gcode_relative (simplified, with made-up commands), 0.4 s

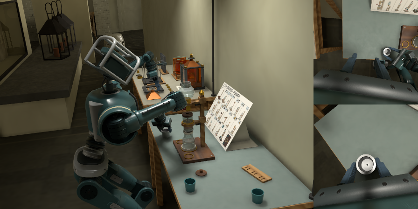R 333 234 46, 28 50 -82, 87 -49 0, 54. L 332 403 269, 25 -3 -97, -16 -99 -1, 52. Base. Camera 49 -1575 897, 12 93 -35, 99 -16 -7

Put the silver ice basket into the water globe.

T1 G91 G1 X-0.1 Y-1.4 Z21.2 A0.0 B0.0 C0.0 S44.3
